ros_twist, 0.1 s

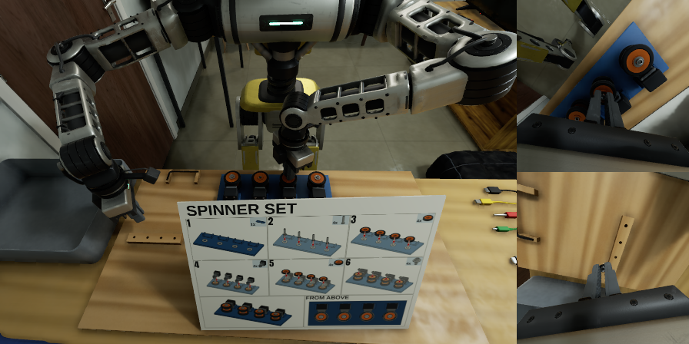R 442 -353 91, 1 0 -100, 89 46 1, 9. L 301 19 82, 0 -2 -100, 86 50 -1, 9. Base. Camera 701 -24 593, -62 -6 -78, -5 100 -4

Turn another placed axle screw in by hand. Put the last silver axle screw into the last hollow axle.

right_twist: {linear: {x: -0.084, y: 0.085, z: 0.022}, angular: {x: -0.02, y: -0.03, z: 1.38}}
right_gripper: {position: 0.000}
left_twist: {linear: {x: -0.005, y: -0.005, z: -0.002}, angular: {x: -0.02, y: -0.03, z: -2.16}}
left_gripper: {position: 0.007}
cmd_vel: {linear: {x: 0.000, y: 0.000}, angular: {z: 0.00}}
